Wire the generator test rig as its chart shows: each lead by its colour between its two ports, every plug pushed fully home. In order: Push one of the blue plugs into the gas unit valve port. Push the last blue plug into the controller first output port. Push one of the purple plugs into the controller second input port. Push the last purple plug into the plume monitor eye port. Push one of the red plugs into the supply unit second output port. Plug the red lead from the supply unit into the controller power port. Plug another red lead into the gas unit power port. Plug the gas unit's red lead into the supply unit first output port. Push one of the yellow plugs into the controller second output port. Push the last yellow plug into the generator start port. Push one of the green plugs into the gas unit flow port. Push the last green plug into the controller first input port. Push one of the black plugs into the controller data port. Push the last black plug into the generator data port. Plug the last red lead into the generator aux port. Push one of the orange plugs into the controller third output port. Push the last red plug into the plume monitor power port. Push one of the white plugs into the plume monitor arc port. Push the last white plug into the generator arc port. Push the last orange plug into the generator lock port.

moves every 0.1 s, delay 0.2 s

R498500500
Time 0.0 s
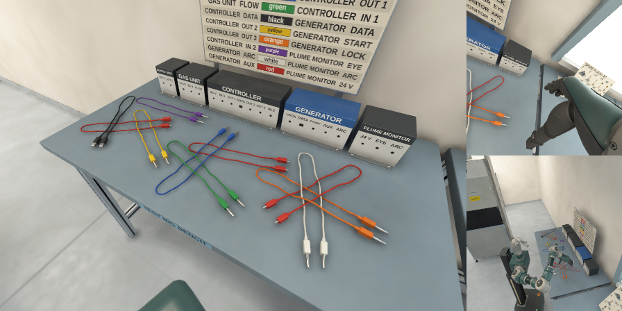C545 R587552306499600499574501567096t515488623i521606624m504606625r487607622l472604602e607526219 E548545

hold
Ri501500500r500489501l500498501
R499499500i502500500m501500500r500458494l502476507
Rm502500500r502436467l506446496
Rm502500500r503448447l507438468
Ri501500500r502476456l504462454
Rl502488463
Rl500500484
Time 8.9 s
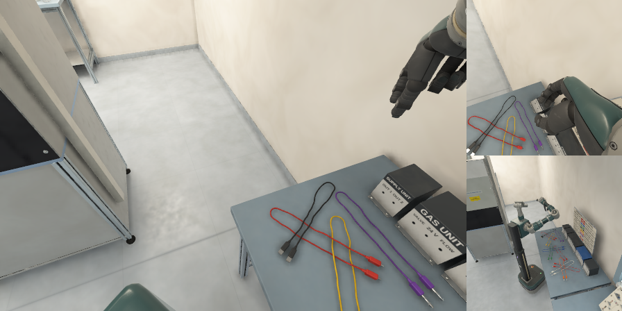C548 R561550329499600499550501586023t515528624i524566625m506566625r490540566l479539559e605525252 E531548

E344528
E355526
E375522
E403517
E436512
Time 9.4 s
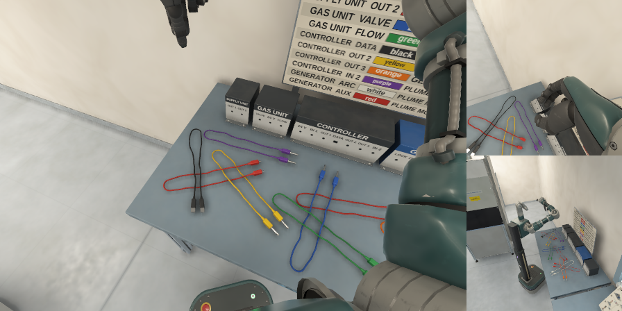C557 R470548344500600499471501596023t515528624i524566625m506566625r490540566l479539559e557522324 E483556

hold
hold
hold
hold
hold
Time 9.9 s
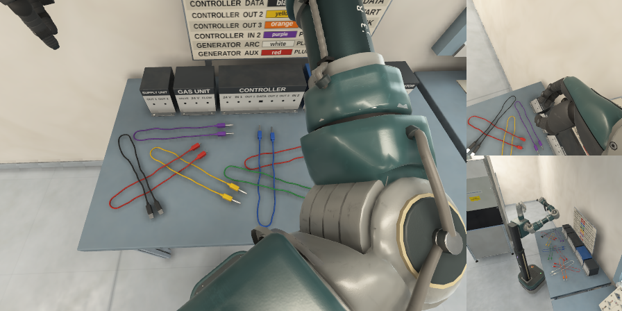C560 R433547327500600499439501579023t515528624i524566625m506566625r490540566l479539559e522521339 E463560

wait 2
R499500498
R499504499501499500500
R498511500502498499500
R497519501504497498500
R496527501506495497500e499508503
R495534500507493497500e500511504
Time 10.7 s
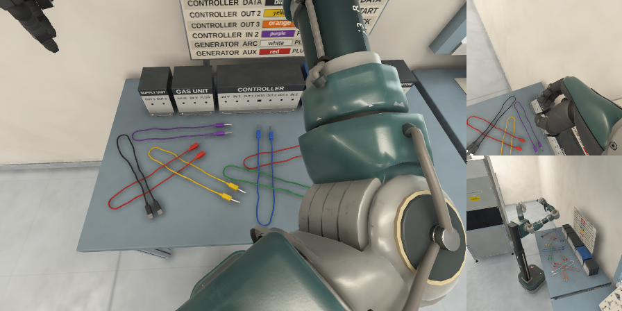C560 R432549327501600500438500578023t515528624i524566625m506566625r490540566l479539559e521522340 E463560

R495540500508491497500e500515505
R496544499508488497500e502516505
R495545497509486497500e501517505
R494544496509484499500e502518505
R491540494510481502500e505518505
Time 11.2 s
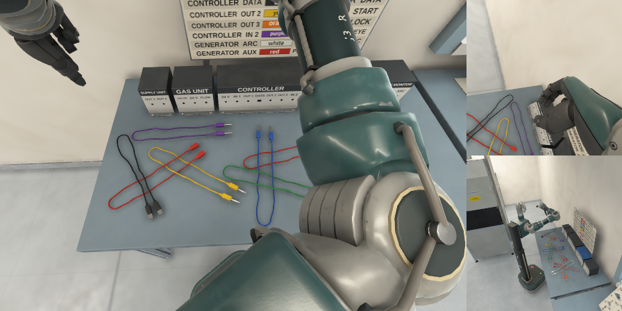C560 R430568329506599514427495568023t515528624i524566625m506566625r490540566l479539559e521528342 E463560

R488534493510479504500e507517505
R485525493511477507500e509515504
R482515493512475510500e511513503
R480506493513474511500e512512503
R480498493515473512500e512510502
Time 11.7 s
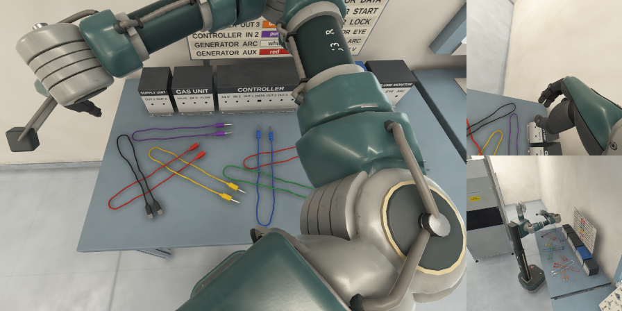C560 R424588327493594532408481535023t515528624i524566625m506566625r490540566l479539559e523537344 E463560

R481493493516472513500e515509502
R485491491518471512500e517509502
R489490490520471511500e516506501
R494493487522470510500e517504501
R500498484524468508500e518506501
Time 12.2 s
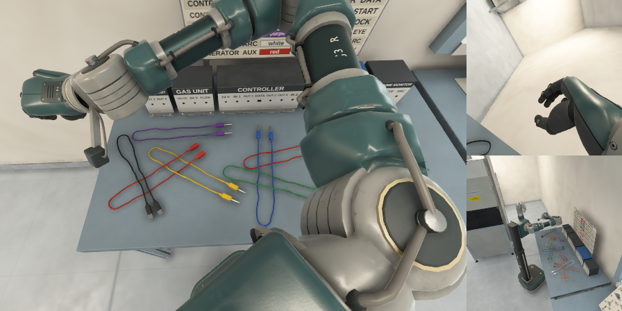C560 R413587324454577544411459478023t515528624i524566625m506566625r490540566l479539559e529541345 E463560

R508505482525467506500e518507500
R515514481526467503500e518507500
R522522482527467501500
R528529484527467498500e516506499
R534537488528467495500e517506499
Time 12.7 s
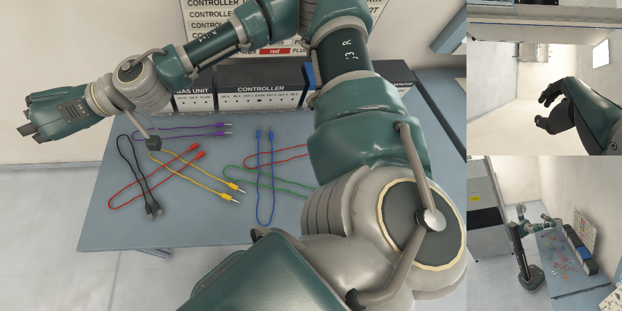C560 R414587315421551534448474419023t515528624i524566625m506566625r490540566l479539559e538543345 E463560

R541543494528467492500e515506498
R547547500526468489500e514503498
R552547506525469487500e516502498
R556547512524470485500e515503498
R559546519523472483500e512506497
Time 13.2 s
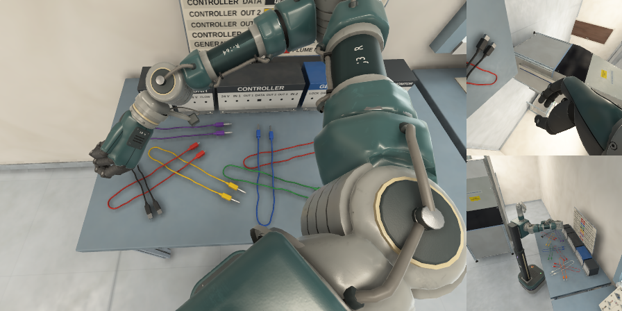C560 R434608309413549506507523403023t515528624i524566625m506566625r490540566l479539559e546546344 E463560

R561542525522474481500e512505497
R562536529521476479500e513504497
R562530531519478478500e510500498
R561524533517480478500e510502497
R558518534515482478500e509502498
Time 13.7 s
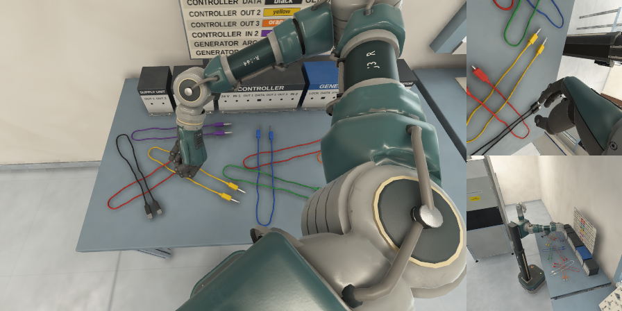C560 R467632319434574489562546437023t515528624i524566625m506566625r490540566l479539559e554548343 E463560

R555512533514484478500e509503497
R551506532513486479500e506501498
R546502529512489480500e507503498
R541497526510491482500e505500498
R536496522509492483500e507501498
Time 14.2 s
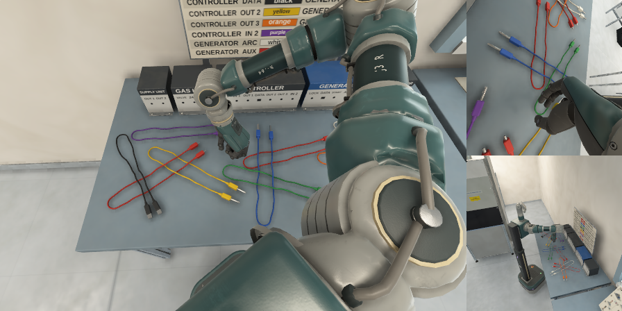C560 R500642337470595495593528474023t515528624i524566625m506566625r490540566l479539559e559550341 E463560

R530494519508494485500e507503498
R524493515507495488500
R519494512505497490500
R514495508504498492500
R510496505503498495500
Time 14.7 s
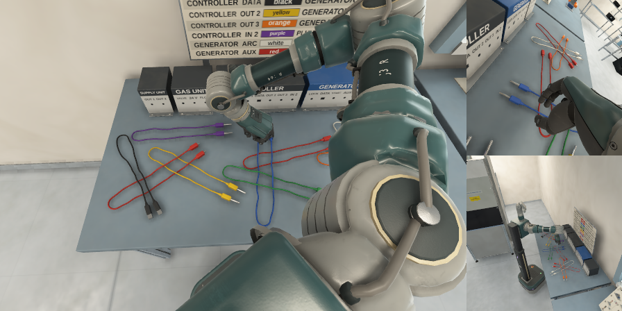C560 R519641349498600508600503491023t515528624i524566625m506566625r490540566l479539559e563551340 E463560

R505497502
R501499500500500499500
hold
hold
R500499498
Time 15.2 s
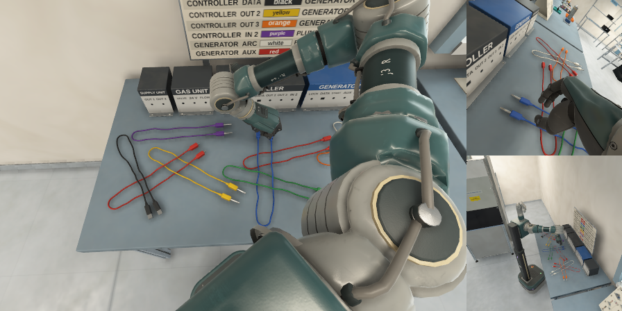C560 R524640353506599511600495494023t515528624i524566625m506566625r490540566l479539559e563551339 E463560

R500499500
R499500505501499500500
R497504509501498500500
R496514512500498500500
R496524512500498500500
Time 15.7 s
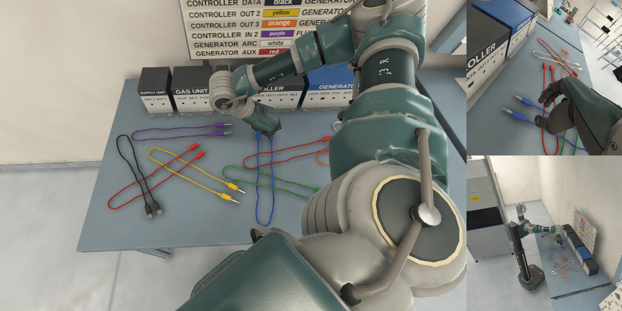C560 R524640355506599512600495494023t515528624i524566625m506566625r490540566l479539559e563551340 E463560

R497533507
R499534501e491521502
R500525498e496520500
R501514498e500512499
R500505499
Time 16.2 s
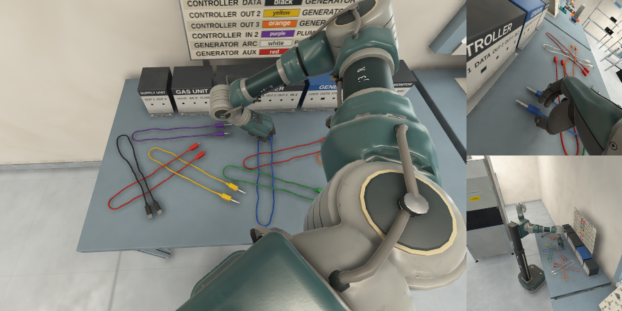C560 R523655358506599512600495497023t515528624i524566625m506566625r490540566l479539559e557558342 E463560

R500501499
hold
hold
R500500498t500502500i500499500m500498500
R500501498t500505500i500495500m500495500
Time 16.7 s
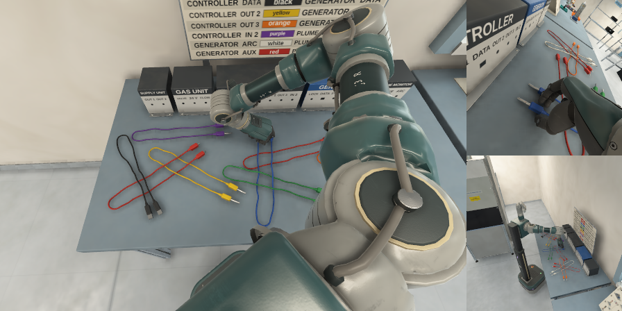C560 R523658359505599512600495497023t515528624i524566625m506566625r490540566l479539559e556561341 E463560

Rm500495500
R500499499t500505500i500495500m500495500
R500491499t500505500i500495500m500495500
R499480499t500505500i500495500m500495500
R497465498t500500499i500499500m500495500
R492455498t500502499i500498499m500499499
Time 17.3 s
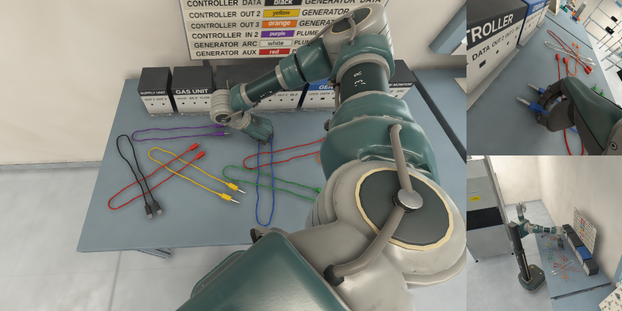C560 R523657359505599512600495497011t515533625i524561626m506559626r490540566l479539559e557560341 E463560

R480459499501499500500t501509497i499496498m500497498r500500499
R467471499t501516495i499493498m500495497r500500497l500500498
R453485498500498499500t502520493i498491497m500493496l501500497e460494512
R443494498500498499500t503517495i498490497r500500497
R438498498500498499500t503514495i498489496r500500497l501501497
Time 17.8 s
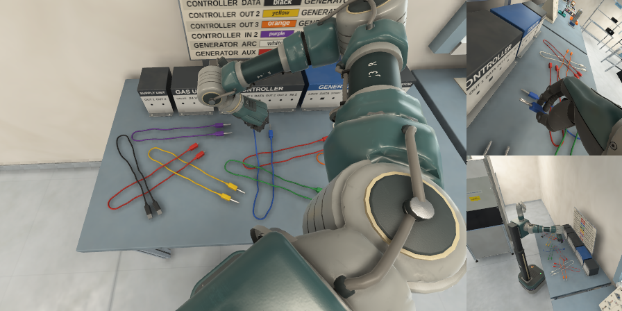C560 R514638359505599513600496498006t514536624i524559625m506556625r490540565l479539559e556554342 E463560

R438499497500498500500t504513496i498487495m500499500r500500497
R439499497500498501500r500500497l500500498
R439500497500498501500t505513495r500500497l500500498e440501495
R443504498501498500500e442500491
R448507498501498500500r500501497l500501498e448506488
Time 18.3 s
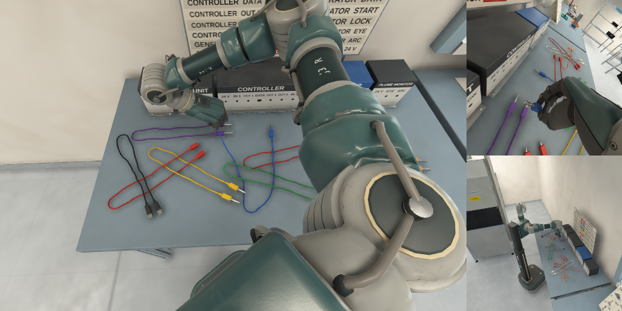C560 R483636358505599512600494501002t513539623i525559626m506552623r490540561l479540555e527555345 E463560

R461513498500498501500e460511488
R474515498e473513490
R488514499t506513495i496487495r500501499l500501499
R497509499501499500500
R500503499t507514495m500500501r500501499l500501499
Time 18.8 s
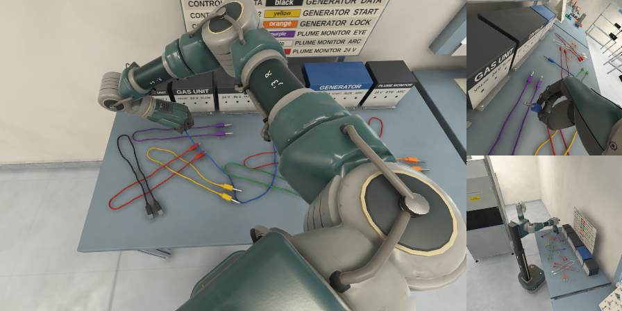C560 R459642357505599512600494504002t513539623i525559625m506552623r490541557l479540552e502559340 E463560

R500501498
hold
Rm500501501r499501499
hold
R505499496
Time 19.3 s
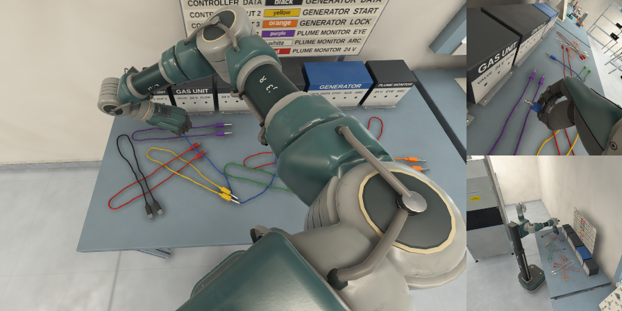C560 R458645357505599513600494505002t514538623i524560626m506551623r490542556l478541551e500560339 E463560

R512498493500499500500
R523498489500497500500
R534498484500496500500
R544498479499496500500
R549499476499495500500
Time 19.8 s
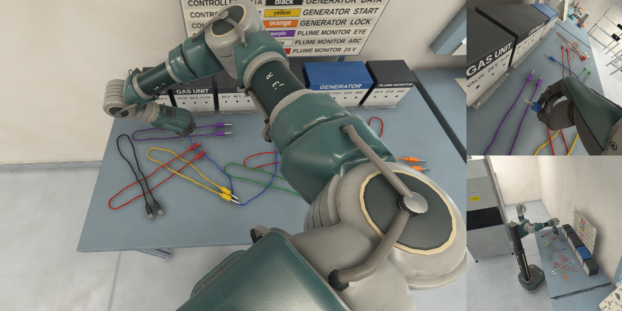C560 R463644355505599513600494507002t514538623i524560626m506552624r490543556l478542551e506559341 E463560

R548507477499495500500
R541515480500495500500
R530524484
R520528489500498499500
R510523494t507514495i497486495m500502501
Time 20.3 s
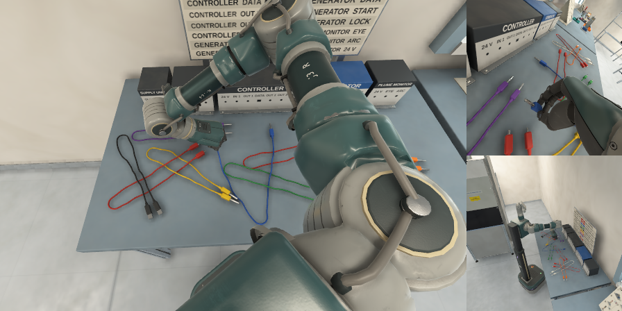C560 R487647344502599513599496516002t514538623i524560626m506552624r490543556l478542551e526557345 E463560

R503514497
R500507498
hold
Rt503514495m500504502
hold
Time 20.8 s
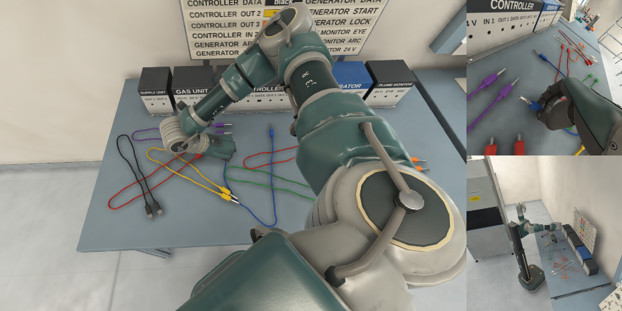C560 R492657342503599513598495518003t517538624i523561626m506551623r490543556l478542551e528562345 E463560

R500499499
hold
Rt502514495m501505503
hold
hold
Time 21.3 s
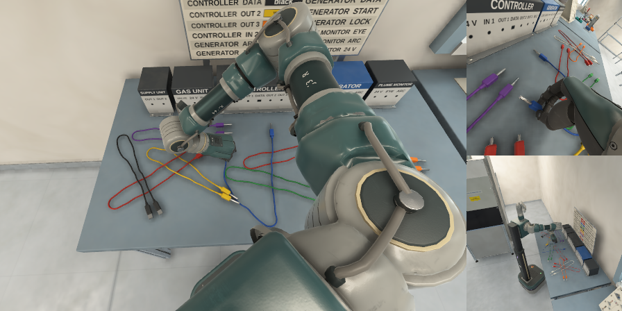C560 R492657342503599513598495518003t517538624i523561626m506551623r490543556l478542551e528562345 E463560

hold
hold
hold
Rt501513495i498485494
Rt501506498i499493498m500502501
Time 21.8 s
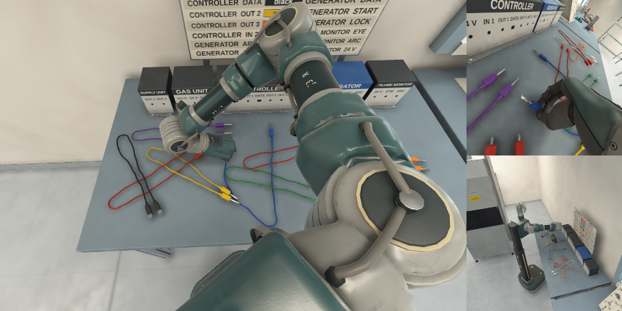C560 R492657342503599513598495518003t517538624i523561626m506551623r490543556l478542551e528562345 E463560

Rt501500500i500501500m500501500
Rt500499500
Rt500498500i499502500m500503501
Rt500498500i499501500m500504501
Rt500497500i500503500m500505501
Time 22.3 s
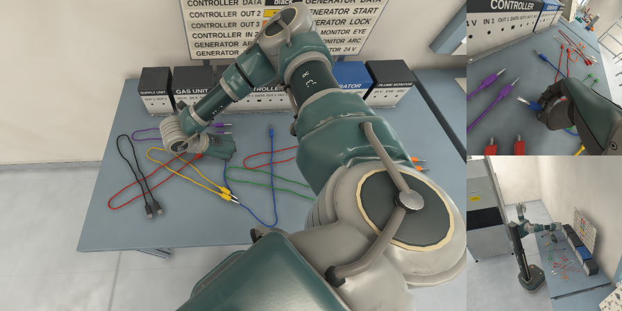C560 R492657342503599513598495518005t517537624i523563626m506551623r490543556l478542551e528562345 E463560

Rt499493500i500505499m500514502r500498503l500499501
Ri501504499m501516502r500498506l501498505
Ri501502499m501516502r500499505l500499504
Rt499498501i501499500m500507502r500500503l500499503
R500498499i500498500m500499501r500500502l500500502
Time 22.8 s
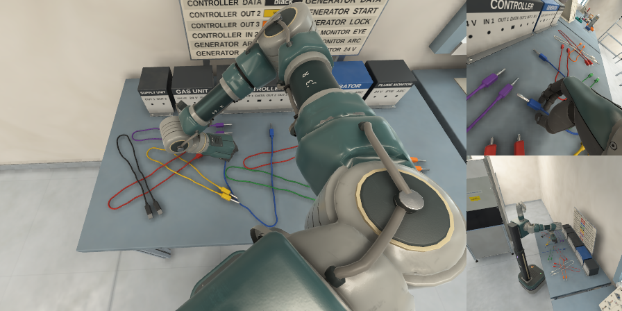C560 R492657342503599513598495518020t516530624i523568626m506563624r490541559l478540552e528562345 E463560

R500495499t499499500m500496500
R500490498r500500502l501500502
R500484497r500500502
R501484494r500500502l501500502
R501488492r500500502
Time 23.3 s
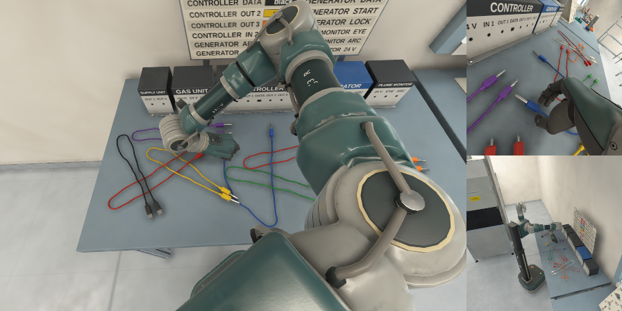C560 R492655342503599513598495518023t515528624i524566625m507567625r490541563l478540557e528561345 E463560

R501493492l500500502
R501497493r500500501
hold
hold
hold
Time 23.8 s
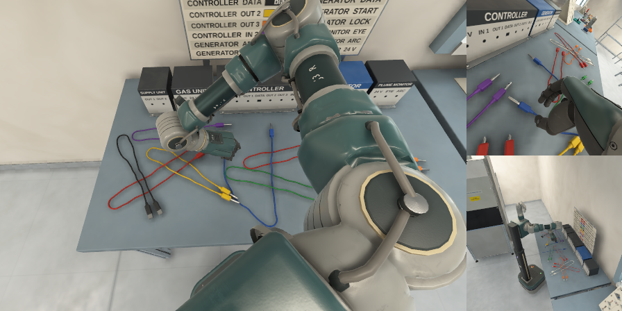C560 R493649339503599513598495518023t515528624i524566625m507566625r490541565l478539559e530558345 E463560

R500500502500501500500
R500501507500503500500
R499504511500504500500
R499509512500504500500
R499514507500503500500
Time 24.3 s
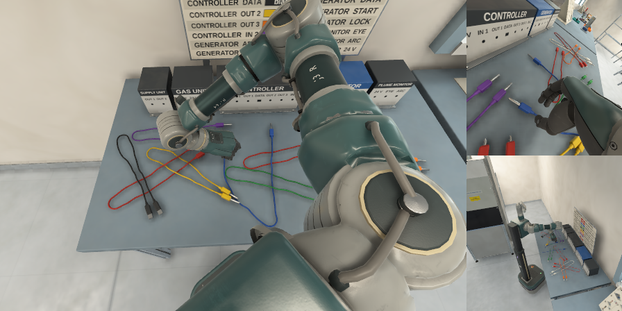C560 R493650340503599513599495516023t515528624i524566625m507566625r490541566l478539560e530559345 E463560

R500515502
R500512499
R500509498
R499505499
R500502499
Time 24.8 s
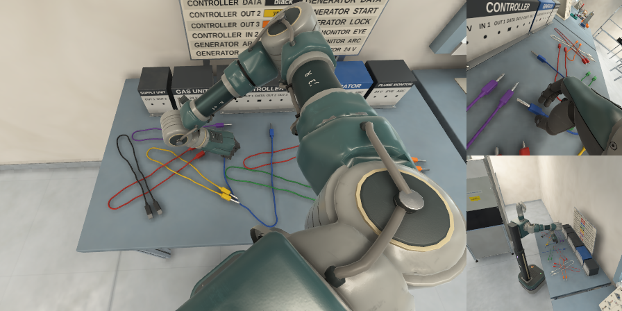C560 R493656344504599512599495512023t515528624i524566625m507566625r490541566l478539560e529562345 E463560

hold
hold
Rt500504500i500495500m500495500
hold
Ri500495500
Rt500503500i500495500m500495500
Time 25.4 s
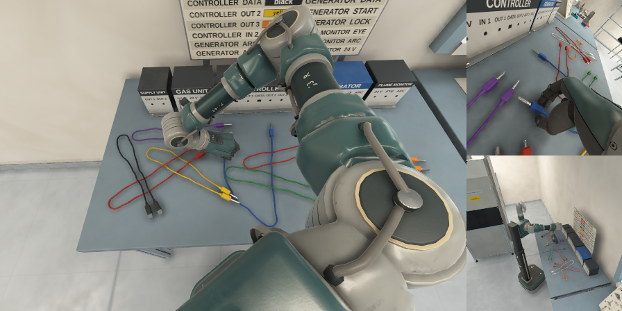C560 R493658344504599512599495512020t515529624i524564625m507564625r490541566l478539560e529563345 E463560

Rt500503500i500495500m500495500
Rt500503500i500495500m500495500
Rt500499500i500499500m500495500
Rm500495500
Rt500502500i500497499m499500500
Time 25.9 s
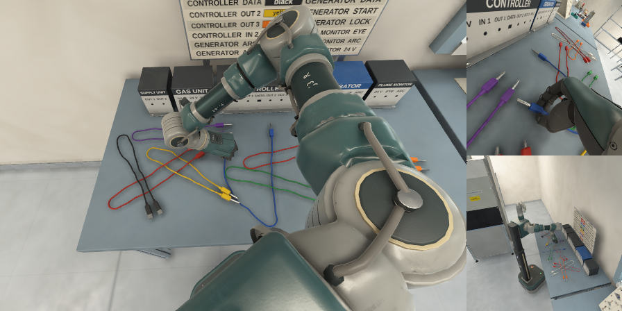C560 R493658344504599512599495512010t515532624i524558626m507557625r490541566l478539560e529563345 E463560

R499501499t501510498i499494498m499499499r500500499l501500499
Rt502517495i498491497m499496497r500500497l501500497
Rt502519494i498491497m500493497
R500496499i498490496m500493496r500500497
R500488499m500493497r500500497l501500498
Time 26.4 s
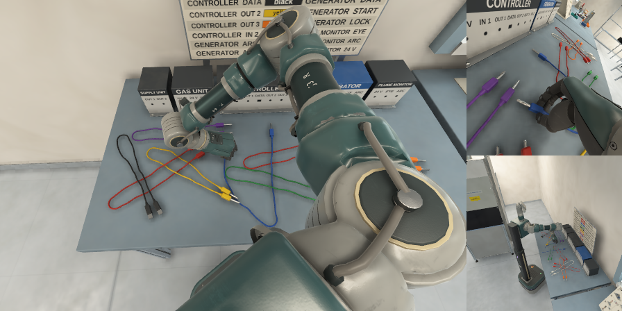C560 R493658344504599512599495512008t515533624i524557626m506555625r490541564l479539558e529563345 E463560

R498474499l501500498
R495459500i498490497m499493497r500500497l500500498
R488455503500501500500l500500498
R477463508500502500500r500501497l500500498
R464477513500502500500e472489499
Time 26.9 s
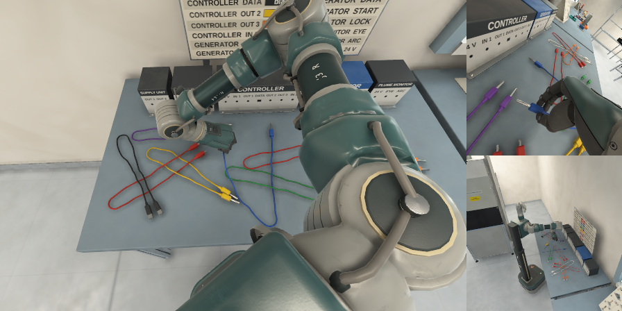C560 R491645344503599513599495512007t514534624i524556626m506555625r490540560l479540555e531558345 E463560

R451490517500503500500m500492496r500501498l500501498
R447499519501503500500
R450506518501503500500
R459511514t503518494i498490496r500501499l500501499
R470515510500502500500
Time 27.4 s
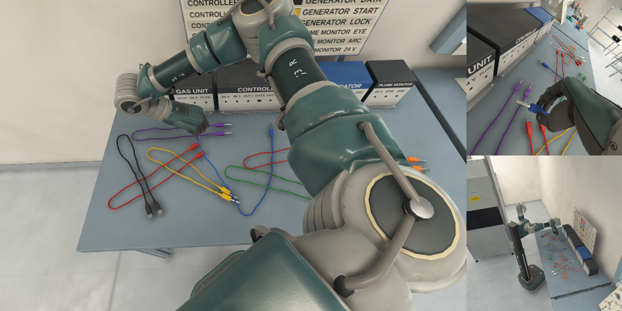C560 R469637353504599512600495507007t514533624i524556626m507555625r490541557l478541552e516554344 E463560

R483515506
R493512502501500501500
R499507499
R500502499
R500500499
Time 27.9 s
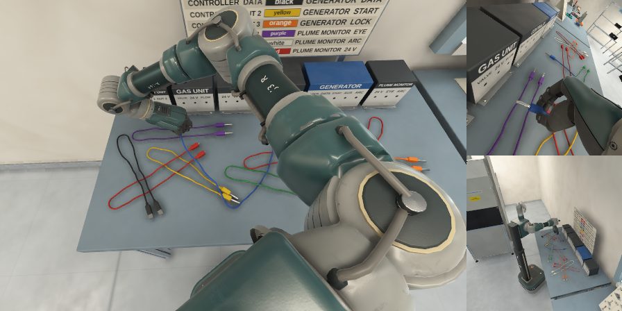C560 R458644357505599512600495505007t514533624i524556626m507555625r490542556l478541551e501560339 E463560

hold
hold
R500500502500502500500
R500502508499504500500
R498504516497507500500
R498505523496509499500
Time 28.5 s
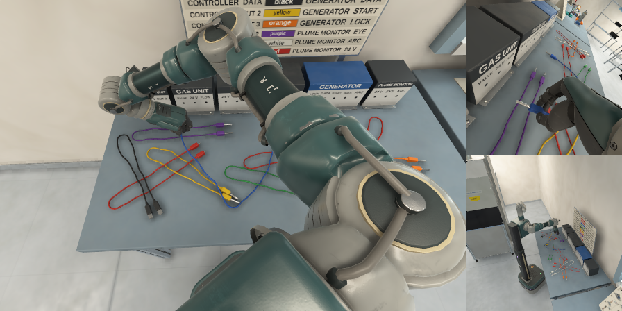C560 R458645358505599512600495503007t514533624i524556626m507555625r490542556l478541551e501561339 E463560

R498505526497508499500
R498503526498506500500
R499501520
R500499513
R500499508
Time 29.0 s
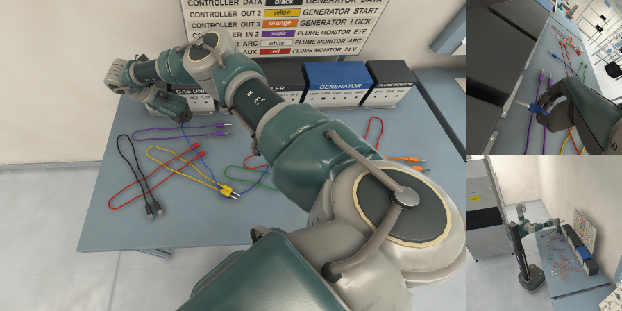C560 R457648371507600505599494490007t514533624i524556626m507555625r490542556l478541551e494567335 E463560

R500499506
R500499503
R500499501
hold
hold
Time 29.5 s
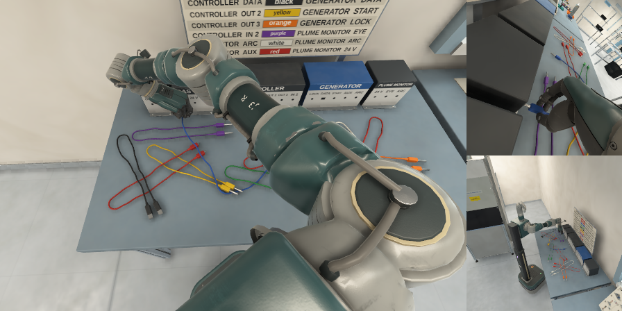C560 R457648376506600505599494490007t514533624i524556626m507555625r490542556l478541551e491569333 E463560

hold
hold
R500499503t503520493i497489496m499491496r499501499
R500499507
R500499509t503521493
R501499511
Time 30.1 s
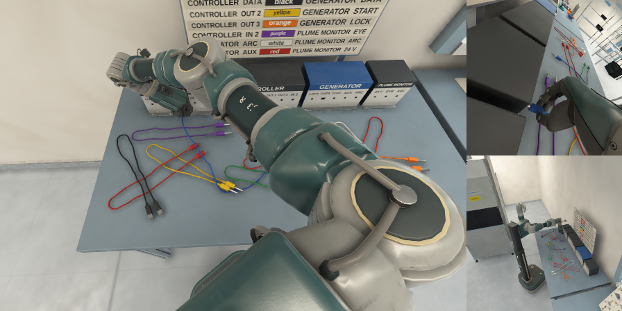C560 R456648377506600505599494490007t514534624i524556626m507555625r490543556l478541551e490569332 E463560

R502499513
R501499511
R502499510
R502499508
hold
